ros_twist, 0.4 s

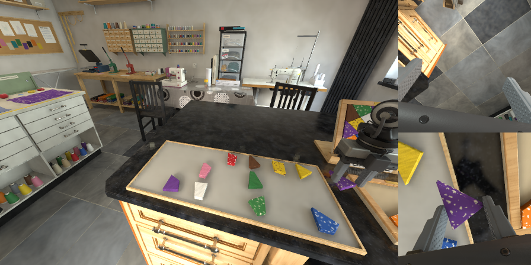R 229 -547 78, 0 -1 -100, -64 -77 0, 49. L 218 263 433, 0 0 -100, 0 100 0, 110. Base. Head -23 31. Camera 123 -35 413, 79 -34 -51, -39 -92 0

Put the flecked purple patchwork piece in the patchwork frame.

right_twist: {linear: {x: -0.173, y: -0.155, z: -0.038}, angular: {x: 0.00, y: 0.00, z: 0.00}}
right_gripper: {position: 0.043}
left_twist: {linear: {x: 0.000, y: 0.000, z: 0.000}, angular: {x: 0.00, y: 0.00, z: 0.00}}
left_gripper: {position: 0.110}
cmd_vel: {linear: {x: 0.000, y: 0.000}, angular: {z: 0.000}}
head: {pan: 0.00, tilt: 0.00}
